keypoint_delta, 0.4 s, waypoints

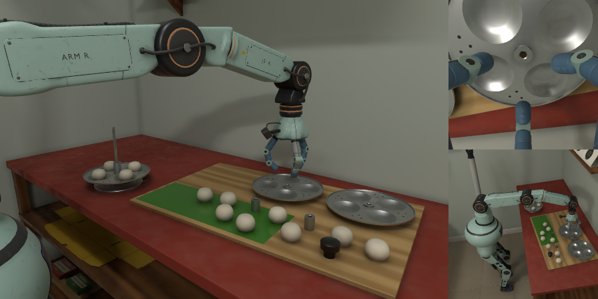R 176 288 856, 1 100 1, -14 0 99, 62, tips 0 -40 142, 33 19 141, -34 19 141. Base. Camera 362, 0 26 97, 100 1 0

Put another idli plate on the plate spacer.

R496521500498499518504501475t500513491i491495491m509494491
